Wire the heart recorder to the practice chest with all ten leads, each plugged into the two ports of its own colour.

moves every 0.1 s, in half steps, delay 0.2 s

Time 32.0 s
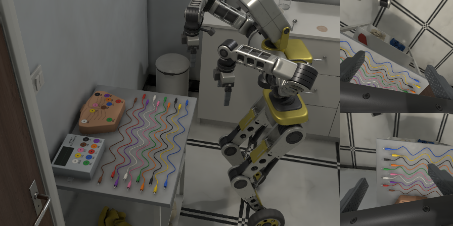C541 R524789668500600500513500401110e540753736 L555789604500600500513500401110e617737566

hold
E491506
E472518
E453531
E449533
E464524
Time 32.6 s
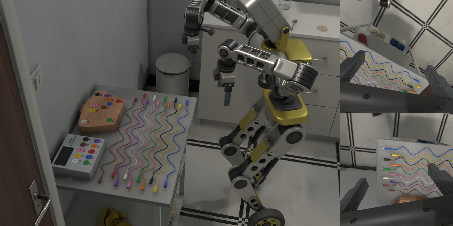C541 R524789668500600500513500401110e540753736 L555789604500600500513500401110e617737566

hold
hold
hold
hold
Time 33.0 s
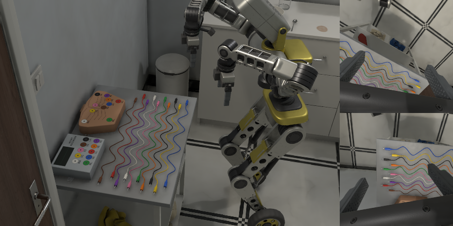C541 R524789668500600500513500401110e540753736 L555789604500600500513500401110e617737566

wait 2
B500500501
B500500506
B500500514
B500500524
R500500498 B500500534
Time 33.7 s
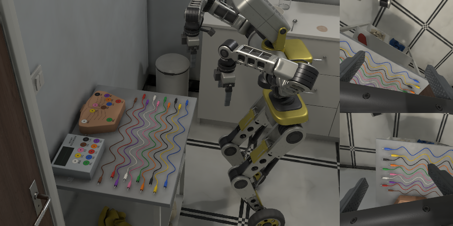C541 R524789667500600500514500401110e539753735 L556789603500600500514500401110e618737566

B500500543
L502500498 B500500551
B500500558
B500500564
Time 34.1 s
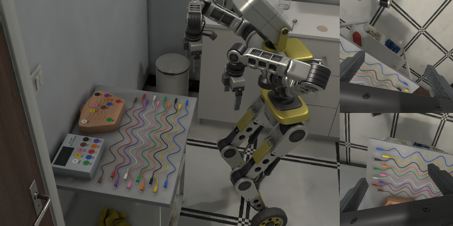C541 R526789655500600500525500403110e534753726 L565789596500600500525500403110e628737566

R501500498 B500500570
B500500575
B500500578
B500500580
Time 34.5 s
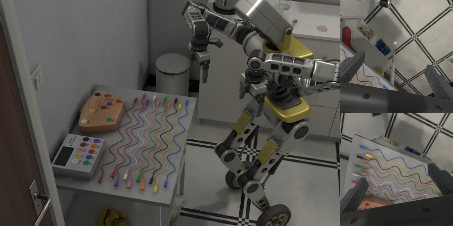C541 R532789636500600500544500410110e526753708 L582789585500600500544500410110e650737568

B500500581
B500500581
B500500579
B500500576
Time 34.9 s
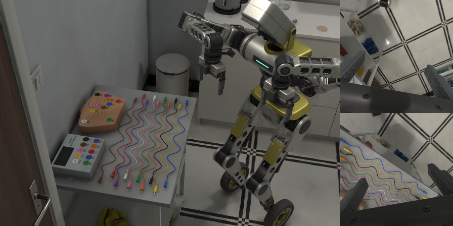C541 R545789615500600500564500423110e522753684 L606789578500600500564500423110e675737577

B500500573
B500500568
B500500562
L500500500 B500500555
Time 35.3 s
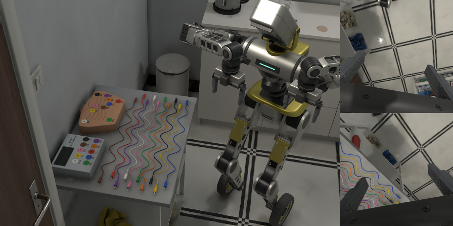C541 R561789598500600500580500440110e523753660 L629789576500600500580500440110e696737591

B500500548
R498500501 B500500539
B500500530
L497500499 B500500521
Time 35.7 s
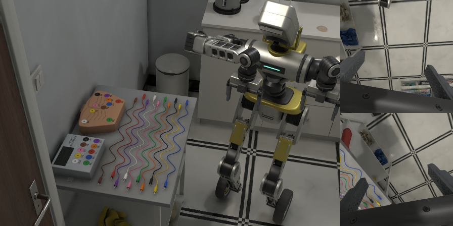C541 R574789589500600500589500454110e527753643 L645789578500600500589500454110e710738605

B500500511
R498500501 B502500503
B509500499
B520500499
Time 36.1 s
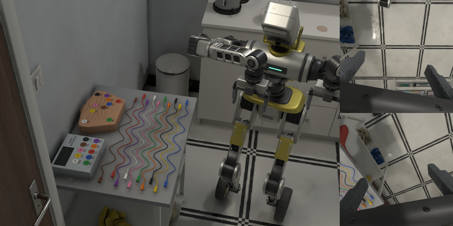C541 R579789587500600500591500458110e530753636 L650789579500600500591500458110e715737611

B531500500
B541500500
B549500499
B555500499
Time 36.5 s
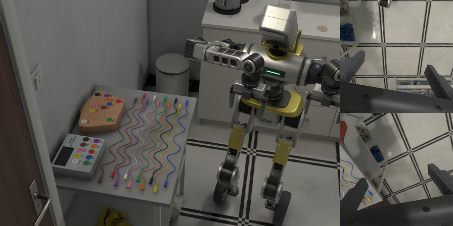C541 R575789578500600500591500458110e526753629 L646789570500600500591500458110e711737604

B561500499
B565500500
B567500500
B567500499
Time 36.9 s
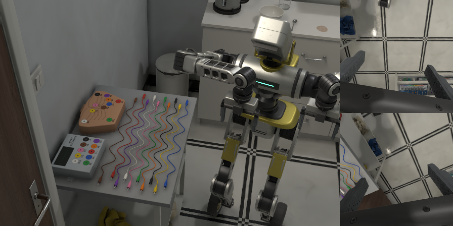C541 R564789556500600500591500458110e516753609 L635789548500600500591500458110e701737582

B566500499
B563500499
B559500499
B553500499
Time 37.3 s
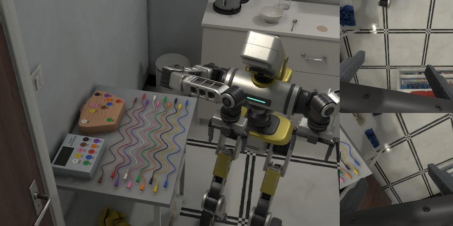C541 R551789529500600500591500458110e504753582 L622789521500600500591500458110e689737556

B546500500
B537500500
B527500500
B516500499
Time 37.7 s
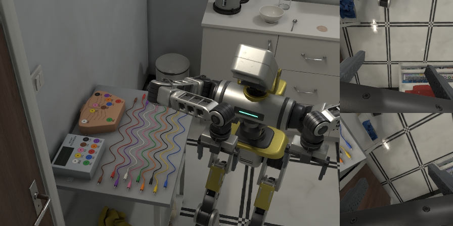C541 R542789509500600500591500458110e494753561 L613790501500600500591500458110e679737534

B507500499
B501500496
B499500489
B499500480
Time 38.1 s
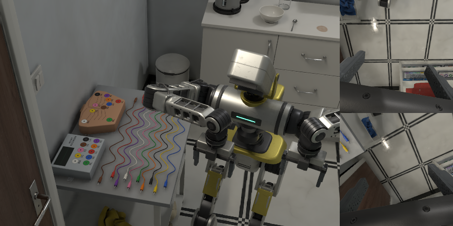C541 R539789504500600500590500457110e491753554 L610789495500600500590500457110e675737526

B500500472
R498500501 L497500499 B501500465
B501500458
B501500450
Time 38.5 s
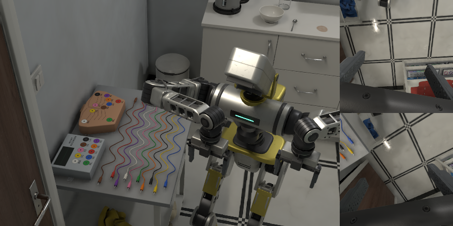C541 R533789508500600500587500452110e489753559 L604789494500600500587500451110e671737522

B500500444
L498500501 B500500438
R498500501 B500500433
B500500428
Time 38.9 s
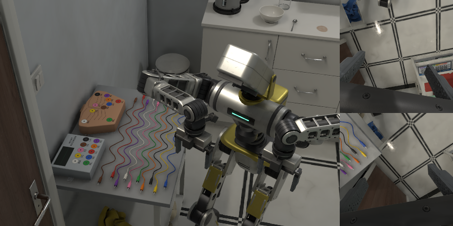C541 R521789517500600500579500439110e484753574 L587789492500600500579500438110e660737510

B500500425
B500500422
B500500419
B500500417
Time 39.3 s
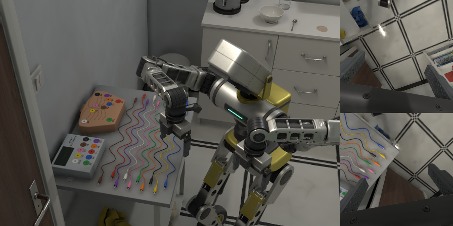C541 R505789533500600500563500423110e482753596 L565789495500600500563500423110e640737496

B500500417
B500500417
B500500418
B500500420
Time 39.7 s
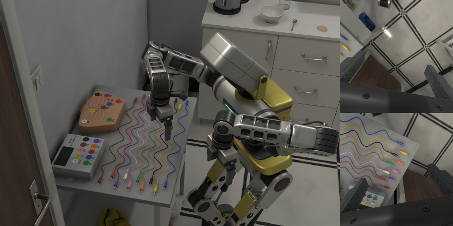C541 R493789555500600500542500409110e486753621 L541789503500600500542500409110e615737486

B500500422
B500500425
B500500430
B500500435
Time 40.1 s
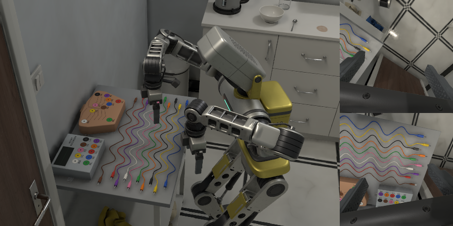C541 R486789579500600500519500402110e496753645 L521789516500600500519500402110e588737482

B500500440
B500500446
B500500452
R500500498 B500500459
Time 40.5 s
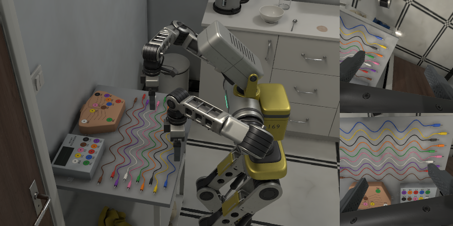C541 R485789598500600500500500400110e508753662 L507789530500600500500500400110e566737484

B500500467
L500500498 B500500475
B500500483
R500500498 L502500498 B500500491
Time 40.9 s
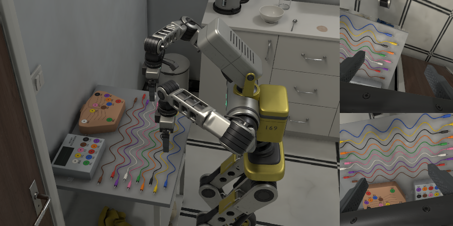C541 R487789610500600500489500401110e517753671 L501789540500600500489500401110e552737488

hold
hold
hold
hold
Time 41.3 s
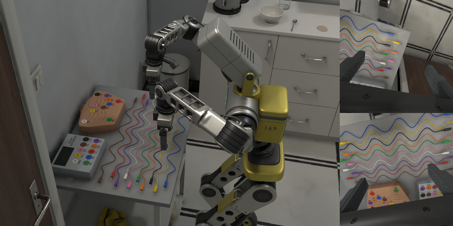C541 R487789612500600500486500401110e520753673 L500789542500600500486500401110e549737489

hold
R500500498
R501502494496502499500
R504502487492504497500
R508504483487504496500e503500508
R509504475483506494500e505498509
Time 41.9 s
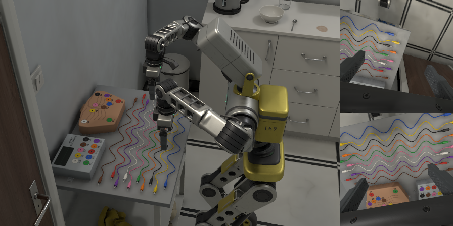C541 R487790611501600498485498401110e520753673 L500789542500600500486500401110e549737489

R512502468477508493500e504500512
R513500462472510490500e504504514
R516498457470514488500e504504514
R517492451466518487500e504504516
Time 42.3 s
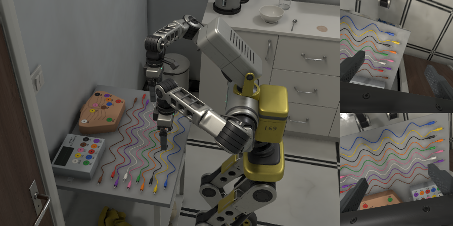C541 R489790605505598483480485403110e520753675 L500789542500600500486500401110e549737489

R517486447463520483500e505504518
R516480445458524478500e505506518
R514472443456528474500e507506521
R510462444453532470500e507508523
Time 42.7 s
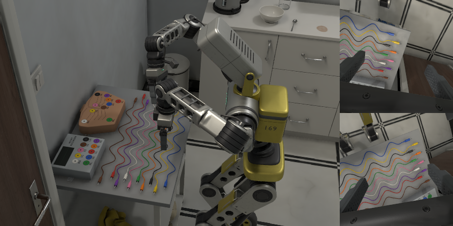C541 R493788594512590458464464414110e521754678 L500789542500600500486500401110e549737489

R504452445451536467500e507508523
R495444450450540463500e510508525
R484436458450542459500e510508525
R471430470449546453500e510510525
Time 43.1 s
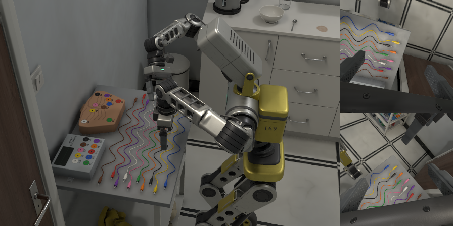C541 R495779582515566426435450442110e523755682 L500789542500600500486500401110e549737489

R457430482448550447500e512512527
R443432496447552443500e512512527
R427438512449556441500e514510528
R413450530451560436500e514512528
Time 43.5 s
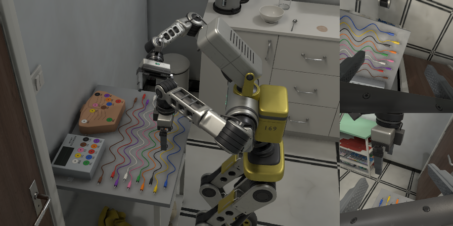C541 R487765576502529404406468488110e525757688 L500790542500600500486500401110e549737489

R404468548450560434500e514514528
R398486567452562432500
R397508585454564430500
R403530599455566428500
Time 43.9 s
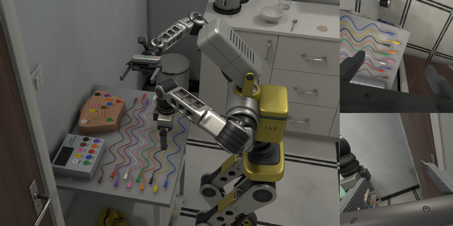C541 R468755584465501406408519534110e528759694 L500789542500600500486500401110e549737489

R413556611460568429500e518514526
R428576621462568431500
R449596626466568432500
R472606629472568433500
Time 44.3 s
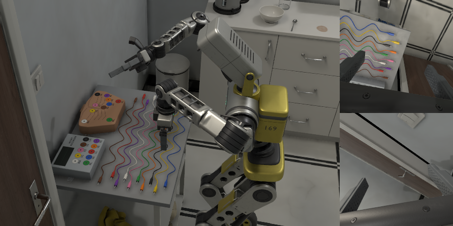C541 R449764606425505434457573554110e532762699 L500790542500600500486500401110e549737489

R498614628479564436500e522516525
R521616622483562440500e519522523
R541616615488558441500e519522522
R559610605494554442500e521520523
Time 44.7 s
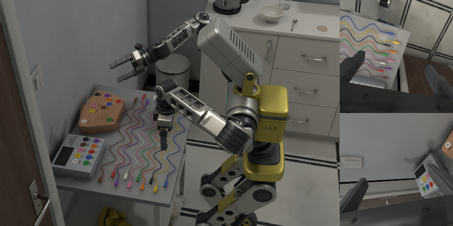C541 R445787633411537472523588542110e537766705 L500789542500600500486500401110e549737489

R576600596498550444500e521520521
R589590586500546445500e521518519
R596578575503540449500e521518517
R598566567505536451500e521516517
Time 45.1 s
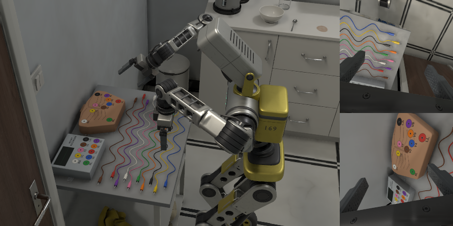C541 R459810656429571502570569519110e541771711 L500789542500600500486500401110e549737489

R600554561508530454500e518514512
R598542553510526456500e518514514
R593532543509522460500e516514510
R586522536509520464500e516510510
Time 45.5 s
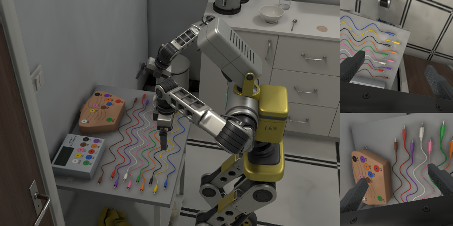C541 R480824670461590520592540500110e547774715 L500789542500600500486500401110e549737489

R577514531509516466500e514512510
R569508529508512471500
R558506522507510475500
R547502518505508481500
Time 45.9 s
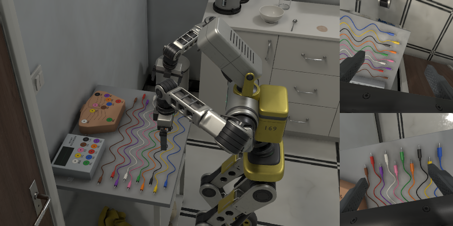C541 R499829678489595529598515488110e550777717 L500789542500600500486500401110e549737489

R536500513506506485500
R526500510505504489500
R515500506501502494500
hold
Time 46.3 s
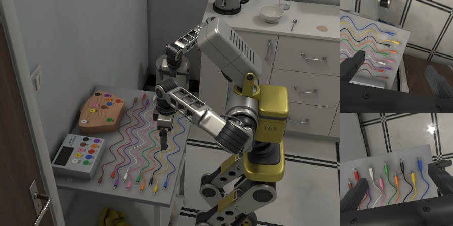C541 R508829681504594533599502483110e553778718 L500789542500600500486500401110e549737489

R500500500500500498500
hold
hold
hold
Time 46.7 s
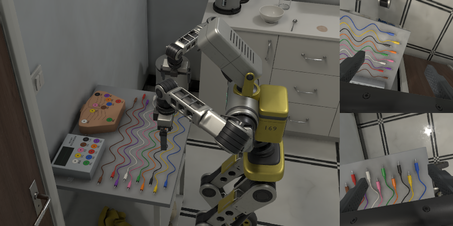C541 R509829682506594533598500482110e553778718 L500789542500600500486500401110e549737489

hold
L501502504504496499500
L499502508510492501500
L498502512518490501500e512508488
L496502517524486501500e516510486
L495502523530482500500e518514481
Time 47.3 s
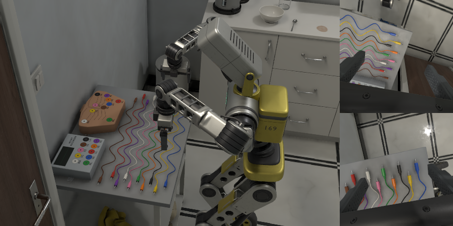C541 R509829682506594533598500482110e553778718 L500790543500600504489503401110e549738488

L494500527535476501500e519520477
L490494532540472500500e522526473
L487486536548468499500e522530473
L481480537556464496500e524534470
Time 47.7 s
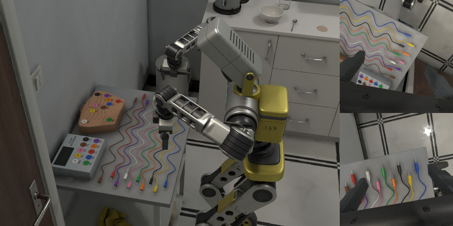C541 R509829682506594533598500482110e553778718 L498790547497597525502525403110e553741484

L477472538560462494500e522540469
L471462536565458491500e520546469
L464452531571456488500e520550469
L457444524574454483500e516554469
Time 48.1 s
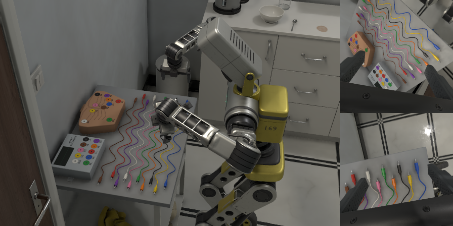C541 R509829682506594533598500482110e553778718 L495786555488580559527560424110e557748478

L451440513578452477500e510560472
L444440502581452470500e504564473
L440444488584454466500e501568476
L434452477583456460500
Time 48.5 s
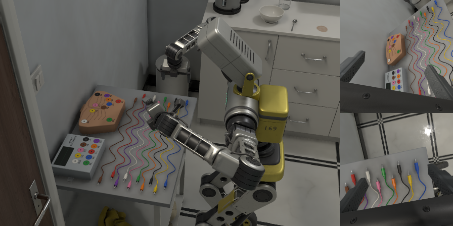C541 R509829682506594533598500482110e553778718 L486774560470541586554582480110e561760471

L431468471582458452500
L429490468581458446500
L429514470578462440500
L432538477572466435500
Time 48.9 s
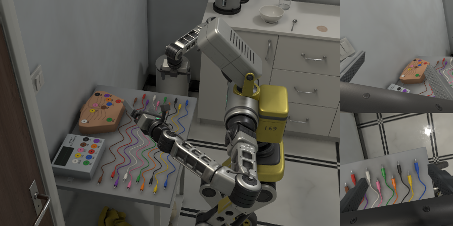C541 R509829682506594533598500482110e553778718 L472764556446499584571553546110e559774467

R500500500 L440564490565468432500
L452586503558472427500e449552509
L462600516554474424500e443544514
L467604521553474418500e436532521
